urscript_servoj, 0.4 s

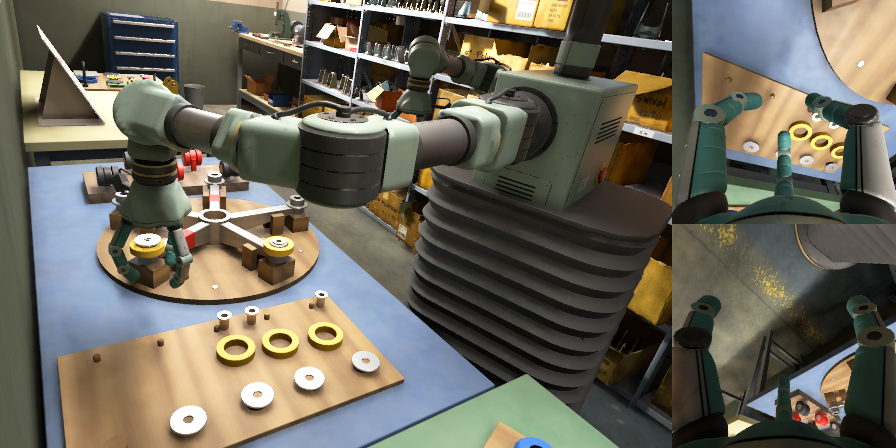R joints 90 36 -78 117 -129 126 127, 428 -144 199, 0 0 -100, 0 100 0, 142, tips 0 -82 147, 71 41 147, -71 41 147. L joints 91 91 -93 84 -123 106 -95, 337 649 126, 0 -1 -100, 59 -81 1, 56, tips 0 36 147, 32 -18 147, -31 -18 147. Torso joints 354. Base. Camera -241 957 523, 57 -71 -42, -74 -66 12
servoj([1.5660, 0.6369, -1.3590, 2.0392, -2.2509, 2.1910, 2.2096]) # right
rq_move(0) # right
set_thumb([0.000, -0.082, 0.147]) # right
set_index([0.071, 0.041, 0.147]) # right
set_middle([-0.071, 0.041, 0.147]) # right
servoj([1.5824, 1.5937, -1.6237, 1.4598, -2.1424, 1.8463, -1.6614]) # left
rq_move(154) # left
set_thumb([0.000, 0.036, 0.147]) # left
set_index([0.032, -0.018, 0.147]) # left
set_middle([-0.031, -0.018, 0.147]) # left
set_torso([0.354])
set_base([0.000, 0.000, 0.0000])

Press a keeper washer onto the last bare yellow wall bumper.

servoj([1.5690, 0.6362, -1.3570, 2.0361, -2.2503, 2.1957, 2.2053]) # right
servoj([1.6153, 1.8489, -1.7249, 1.5302, -2.1159, 1.7531, -1.8014]) # left
set_index([0.032, -0.019, 0.147]) # left
set_middle([-0.031, -0.017, 0.147]) # left
set_torso([0.352])
set_base([0.000, 0.000, 0.0001])
